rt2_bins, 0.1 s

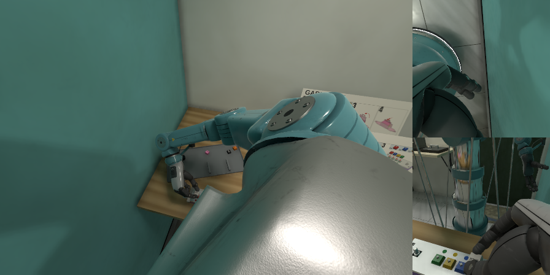R 268 -295 58, -62 -18 -76, -29 96 1, 3, tips 15 34 124, 16 60 125, 7 44 65. L 220 241 -21, 80 -56 -24, 21 -11 97, 96, tips 15 12 123, 21 -106 124, 4 -106 125. Base. Head -58 48. Camera 77 -67 695, 36 -57 -74, -85 -53 0

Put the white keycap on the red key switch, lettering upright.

0 128 128 128 128 128 128 255 128 128 128 128 128 128 128 128 128 128 128 128 128 128 128 0 128 128 128 128 128 128 128 128 128 128 128 128 128 128
